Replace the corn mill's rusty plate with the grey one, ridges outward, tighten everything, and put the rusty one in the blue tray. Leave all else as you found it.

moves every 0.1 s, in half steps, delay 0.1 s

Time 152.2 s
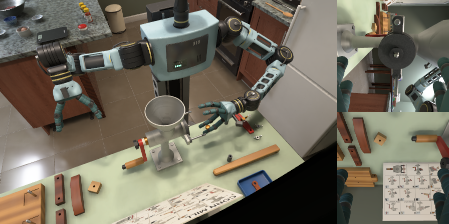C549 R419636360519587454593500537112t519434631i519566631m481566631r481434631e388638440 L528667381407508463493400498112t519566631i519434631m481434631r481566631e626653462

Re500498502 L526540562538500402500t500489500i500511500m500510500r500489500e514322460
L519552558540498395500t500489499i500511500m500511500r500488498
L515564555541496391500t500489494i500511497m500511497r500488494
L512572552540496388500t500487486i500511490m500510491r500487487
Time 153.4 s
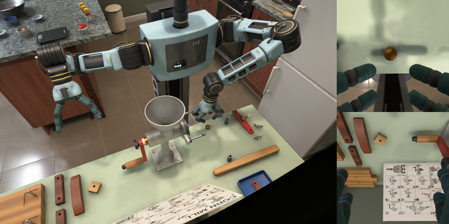C549 R418636360518587454593500537112t519434631i519566631m481566631r481434631e388638440 L536697405498600499407498463034t519525610i519474610m481474610r481526610e602607426

L501504502t500498499i500503499m500503499r500497499
Lt500501500i500500499m500500499r500500499
hold
Lt500501500i500499500r500501500
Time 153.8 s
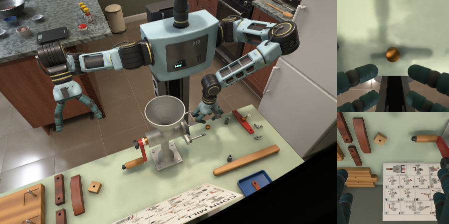C549 R418636360518587454593500537112t519434631i519566631m481566631r481434631e388638440 L536699405500600500407500463031t519523609i519476609m481476609r481523609e601607425

L501504502
L501512502
L501526502
L501540502
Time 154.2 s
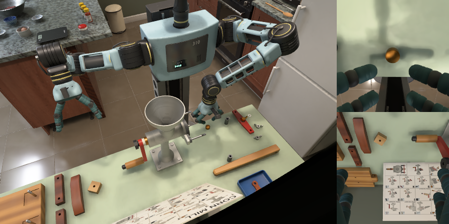C549 R418636360518587454593500537112t519434631i519566631m481566631r481434631e388638440 L536700405500600499407500463033t519524609i519476609m481476609r481524609e600607425

L501550502
L501552502
L501546502500500500500
L501534504
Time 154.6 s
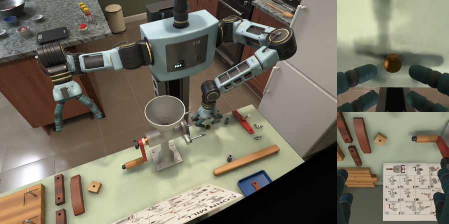C549 R418636360518587454593500537112t519434631i519566631m481566631r481434631e388638440 L536707405500600500407500463033t519524609i519476609m481475609r481524609e599611423

L501520502
hold
hold
hold
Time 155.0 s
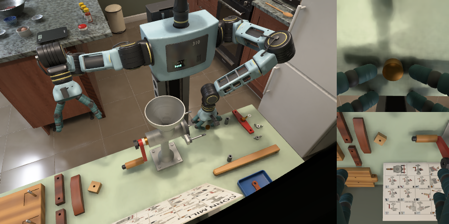C549 R418636360518587454593500537112t519434631i519566631m481566631r481434631e388638440 L536711405500600500407500463033t519524609i519476609m481475609r481524609e598614421

Lt500495500i500505500m500505500r500495500
hold
Lt500495500i500505500m500505500r500495500
Lt500495500i500505500m500505500r500495500
Lt500495500i500505500m500505500r500495500
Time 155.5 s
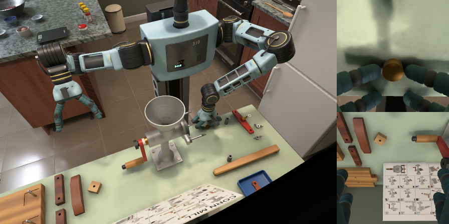C549 R418636360518587454593500537112t519434631i519566631m481566631r481434631e388638440 L536711405500600500407500463023t519520609i519480609m481480609r481520609e598614421

Lt500497500i500505500m500505500r500495500
Lt500501500i500499500m500505500r500495500
Li500499499m500505500r500495500
Lm500505500r500495500
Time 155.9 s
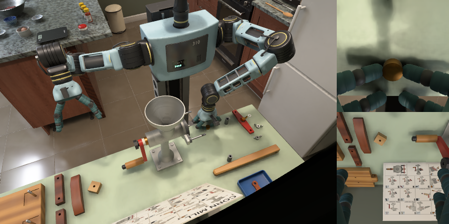C549 R418636360518587454593500537112t519434631i519566631m481566631r481434631e388638440 L536710405500600500407500463019t519517610i519482610m481486609r481514609e598614422

Lm500505500r500495500
Lm500505500r500495500
Lm500505500r500495500
Lm500501500r500499500
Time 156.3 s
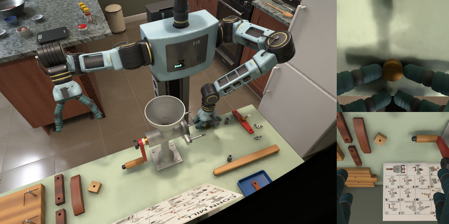C549 R418636360518587454593500537112t519434631i519566631m481566631r481434631e388638440 L536711405500600500407500463021t519518609i519481609m481491609r481508609e598614421

Lt500498498i500503498m500501498r500499498
Lt500497498i500505498m500502497r500498497
hold
Lm500503498
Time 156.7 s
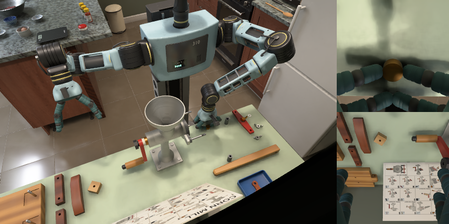C549 R418636360518587454593500537112t519434631i519566631m481566631r481434631e388638440 L536711405500600500407500463019t519517608i519483608m481493608r481507608e598614421

Lr500498499
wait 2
L500490502
L500478502
L500454502500500502500
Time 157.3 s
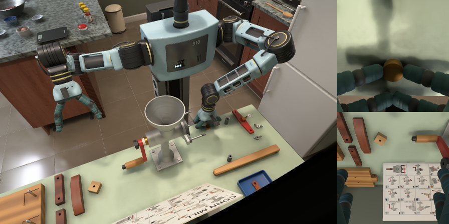C549 R418636360518587454593500537112t519434631i519566631m481566631r481434631e388638440 L536710405500600500407500463018t519517608i519483609m481494608r481506608e598614422

L502430500499500504500
L499410494494500517500e545454542
L496398484487500536500
L492398473477500560500
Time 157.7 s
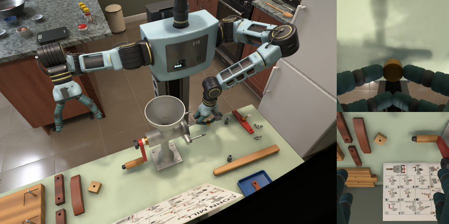C549 R418636360519587454593500537112t519434631i519566631m481566631r481434631e388638440 L536699404496600498407495463018t519517608i519483609m481494608r481506608e601609425

L488402464469500583500
L486406457464500598500
L483410451459500607500
L482414448456500611500
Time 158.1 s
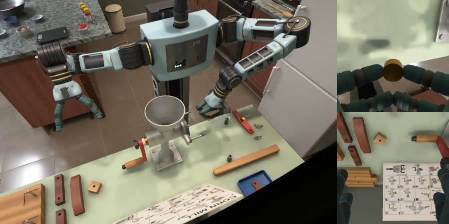C549 R419636360519587454593500537112t519434631i519566631m481566631r481434631e388638440 L532684399455588484418453468018t519517608i519483609m481494608r481506608e619611440

L480420446454498610500
L477436443454496610500e528668581
L475452440455494606500e493694560
L467472440463494594500e462702538
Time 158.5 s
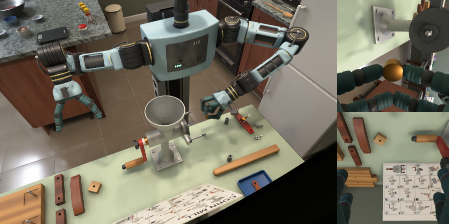C549 R418636360519587454593500537112t519434631i519566631m481566631r481434631e388638440 L527672392419551472453414482018t519517608i519483609m481494608r481506608e630630456

L460484443469492575500e438688520
L448492452479492552500e434642494
L439496462e440592475
L441498473e455550466
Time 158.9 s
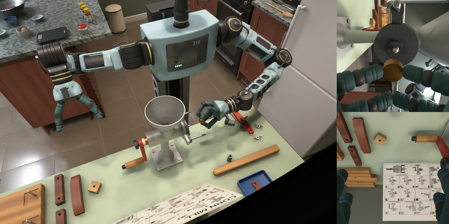C549 R419636360518587454593500537112t519434631i519566631m481566631r481434631e388637440 L520667382407505465496400498018t519517608i519483609m481494608r481506608e623657459

L451500482e467524465
L469500490e481510477
Le491504487
hold
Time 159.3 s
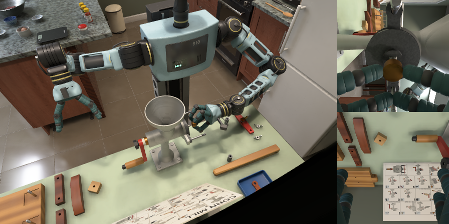C549 R418636360518587454593500537112t519434631i519566631m481566631r481434631e388638440 L513667378407500463500400500018t519517608i519483609m481494608r481506608e617663454

hold
Lt500498500i500504497
hold
L500500502
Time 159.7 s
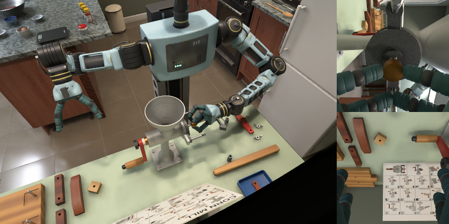C549 R418636360518587454593500537112t519434631i519566631m481566631r481434631e388638440 L512667378407500463500400500018t519517609i519483608m481494608r481506608e617663453

L498500501
L494500501
L492500498
L490498498
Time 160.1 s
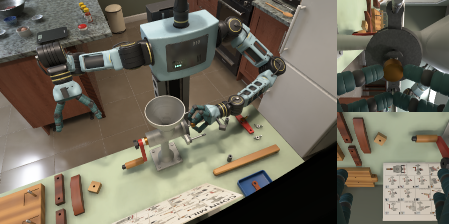C549 R418636360518587454593500537112t519434631i519566631m481566631r481434631e388638440 L512667378407500463500400500018t519517609i519483608m481494608r481506608e617663453

L488498497
L488498497
L488498497
L488500497i500502499m500502499
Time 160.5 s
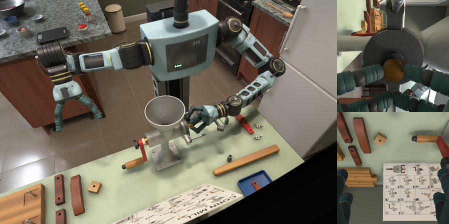C549 R418636360518587454593500537112t519434631i519566631m481566631r481434631e388638440 L510667377407500463500400500018t519517609i519483608m481494608r481506608e616664451

Lt500499500i500501500m500501500r500499500
Lt500501500i500499500m500499500r500501500
Lt500504500i500497500m500497500r500503500
Lt500505500i500495500m500495500r500505500
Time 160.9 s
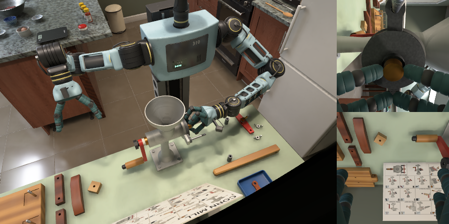C549 R418636360518587454593500537112t519434631i519566631m481566631r481434631e388638440 L508667377407500463500400500020t519518609i519482609m481493608r481507608e615664450

Lt500509502i500491503m500484501r500516501
Lt500505500i500494501m500485501r500515501
Lt500502500i500497501
Lt500499499i500500499
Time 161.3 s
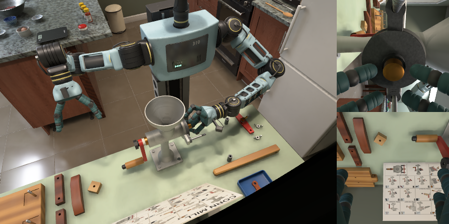C549 R418636360518587454593500537112t519434631i519566631m481566631r481434631e388638440 L508667377407500463500400500035t519526610i519475610m481479609r481521609e615664450

Lm500497500
Lr500501500
Lm500499500
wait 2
L509498506
L518498511
L541498518
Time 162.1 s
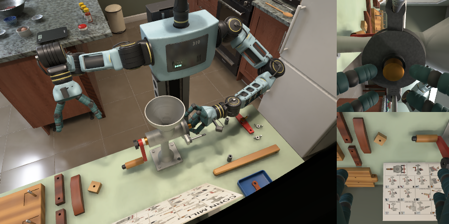C549 R418636360518587454593500537112t519434631i519566631m481566631r481434631e388638440 L508667377407500463500400500033t519525609i519476609m481475609r481524609e615664450

L559498527500502498500
L582500537504500491500
L596502546509502480500
L605506559517502457500t500498499i500503499m500503499r500497499
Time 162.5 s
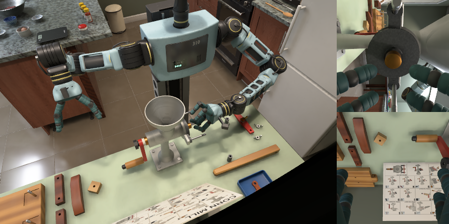C549 R418636360519587454593500537112t519434631i519566631m481566631r481434631e388638440 L516667380407502463498400499033t519525609i519476609m481475609r481524609e619662456

L611512568526502434500t500498500i500502500m500502500r500498500
L609522574534502412500t500498499i500503499m500503499r500497499
L607534576541500399500t500499500i500501500m500501500r500499500
L599546574544498389500r500501500e508348500
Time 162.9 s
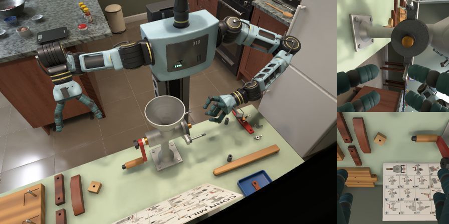C549 R419636360518587454593500537112t519434631i519566631m481566631r481434631e388638440 L532670390411532466470405489029t519523609i519478609m481477609r481522609e631641465

L594558570545498383500e493378471
L591564568544498381500e473396436
L585568564544498381500i500499500e459408408
L577568556539498392500
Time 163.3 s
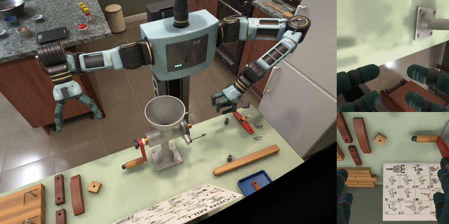C549 R419636360518587454593500537112t519434631i519566631m481566631r481434631e388637440 L546679402444581480425441471028t519523609i519478609m481478609r481523609e632620464

L564568549533498409500
L545560534522498435500
L528550521512500460500
L514532512505500479500
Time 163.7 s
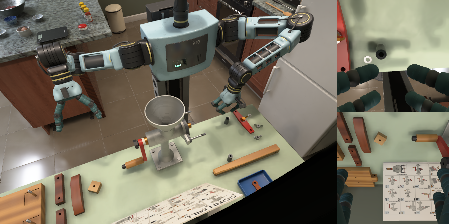C549 R418636360518587454593500537112t519434631i519566631m481566631r481434631e388638440 L558690410491600497408490463029t519523609i519477609m481478609r481523609e625612449

L506518508
hold
hold
hold
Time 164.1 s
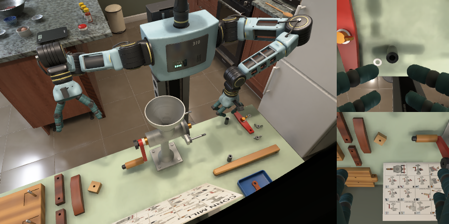C549 R418636360518587454593500537112t519434631i519566631m481566631r481434631e388638440 L559694411499600500407499463029t519523609i519477609m481478609r481523609e622612445

hold
L501510502
L501522502
L501538502
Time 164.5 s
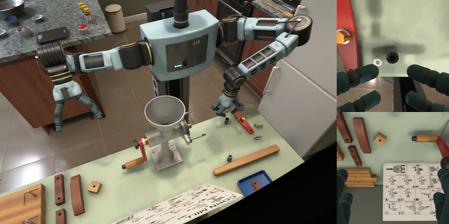C549 R418636360518587454593500537112t519434631i519566631m481566631r481434631e388638440 L559695411500600500407500463029t519523609i519477609m481478609r481523609e622612445

L501550502
L501552502
L501548502
L501536502
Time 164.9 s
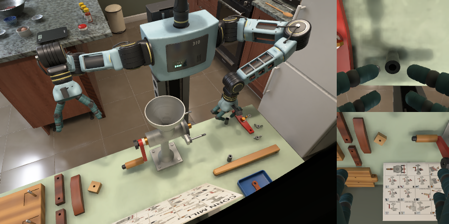C549 R418636360518587454593500537112t519434631i519566631m481566631r481434631e388638440 L559703411500600500407500463029t519523609i519477609m481478609r481523609e622615443

L501524502e494504490
Le497500495
hold
hold
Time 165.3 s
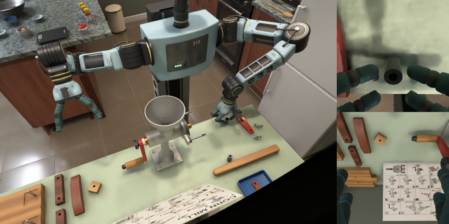C549 R418636360518587454593500537112t519434631i519566631m481566631r481434631e388637440 L560707411500600500407500463029t519523609i519477609m481478609r481523609e621617441

Lt500495500i500505500m500505500r500495500
hold
L500500502t500495500m500505500
Lt500495500i500505500m500505500r500495500
Lt500495500i500505500m500505500r500495500
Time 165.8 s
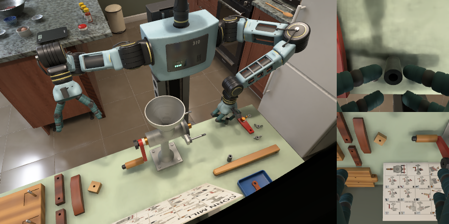C549 R418636360518587454593500537112t519434631i519566631m481566631r481434631e388637440 L560707411500600500407500463021t519518609i519481609m481482609r481519609e621617441

Lt500495500m500505500
Lt500501500i500499500m500505500r500495500
Lm500505501r500495501
Lm500505500
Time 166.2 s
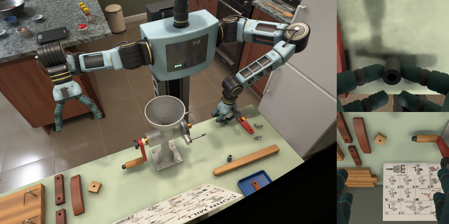C549 R418636360518587454593500537112t519434631i519566631m481566631r481434631e388637440 L559707411500600500407500463015t519514610i519483610m481488609r481514609e621617441

Lm500505500r500495500
Lm500505500r500495500
Lr500495500
Lt500498499i500502499m500501499r500499499
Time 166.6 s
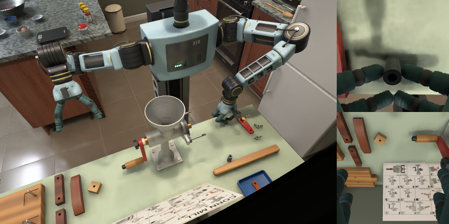C549 R418636360518587454593500537112t519434631i519566631m481566631r481434631e388637440 L559707411500600500407500463017t519516609i519483609m481493609r481508609e621617441

Lt500496498i500505498m500503497r500497497
Lm500504496
Li500505498
Lr500497498
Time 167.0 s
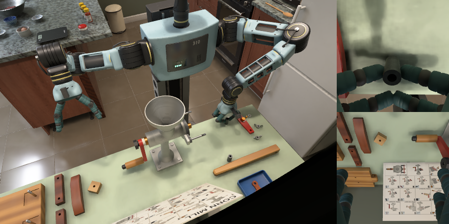C549 R418636360518587454593500537112t519434631i519566631m481566631r481434631e388637440 L559707411500600500407500463014t519514609i519484609m481494609r481507609e621617441

Lm500503498
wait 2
L501490502
L501478502
L501454502
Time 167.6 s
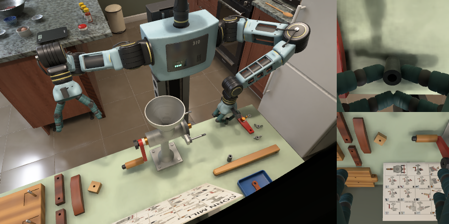C549 R418636360518587454593500537112t519434631i519566631m481566631r481434631e388637440 L559707411500600500407500463014t519514609i519484609m481495608r481507609e621617441

L498430501499500504500
L490412500494500517500
L478404497488500534500
L463408491477500558500
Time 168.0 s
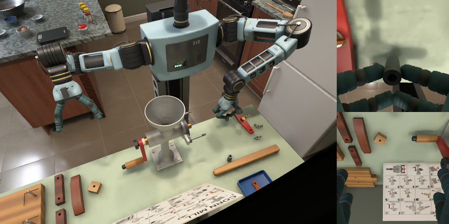C549 R418636360519587454593500537112t519434631i519566631m481566631r481434631e388637440 L559698411498600499407497463014t519514609i519484609m481495608r481507609e623613445

L448414487470502581500
L436420482462502596500e552554632
L431424481458500605500e537564625
L425426478457500609500
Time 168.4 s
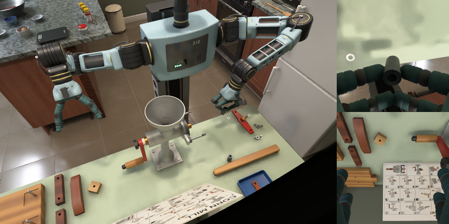C549 R418636360519587454593500537112t519434631i519566631m481566631r481434631e388637440 L551684409463592487414461467014t519514609i519485609m481495608r481507609e631617461

L424430475456498611500
L421442470457498607500
L422456466459496601500e493618511
L420472464464494590500e478642488
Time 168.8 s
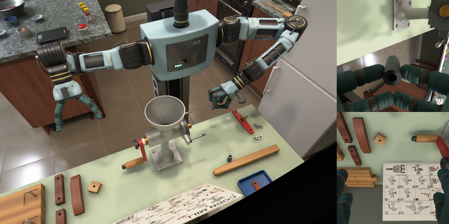C549 R419636360519587454593500537112t519434631i519566631m481566631r481434631e388637440 L537672406420552472451415482014t519514609i519485609m481495608r481507609e634628474

L416482463469492577500
L426488467477492558500
L440492475487492538500
L461494484
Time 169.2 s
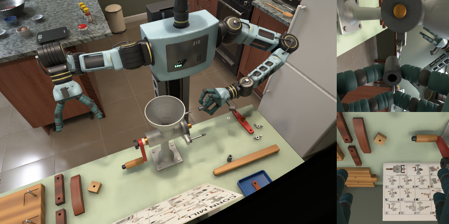C549 R419636360518587454593500537112t519434631i519566631m481566631r481434631e388638440 L524667400407509466491400497014t519514609i519485609m481495608r481507609e630649470

hold
hold
hold
hold
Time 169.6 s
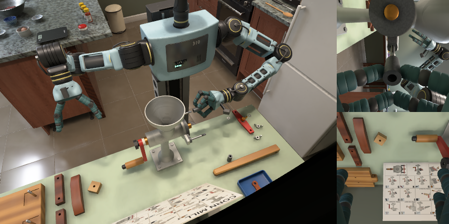C549 R418636360518587454593500537112t519434631i519566631m481566631r481434631e388638440 L519666397407501463500400500014t519514609i519485609m481495608r481507609e627656468

hold
L499500504
L496500501500502500500
L494500501
L490500498
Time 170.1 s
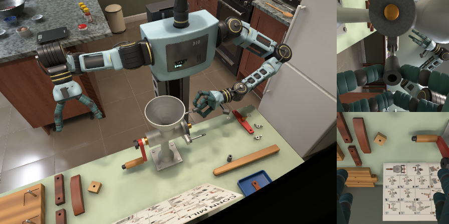C549 R418636360518587454593500537112t519434631i519566631m481566631r481434631e388638440 L519666397407500463500400500014t519514609i519485609m481495608r481507609e626656468

L490500500
L490500500
L490500500
L490500498
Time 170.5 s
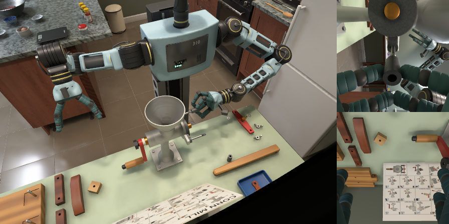C549 R418636360518587454593500537112t519434631i519566631m481566631r481434631e388638440 L517667397407500464500400500014t519514609i519485609m481495608r481507609e626657466

hold
L496498499
hold
hold
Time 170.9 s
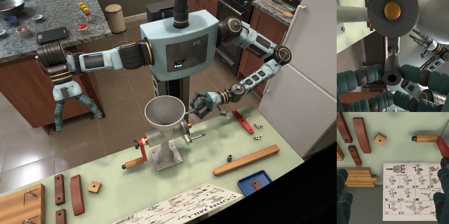C549 R418636360518587454593500537112t519434631i519566631m481566631r481434631e388638440 L516667396407500464500400500014t519514609i519485609m481495608r481507609e625657465

hold
L492500500
L481500495
L464500489
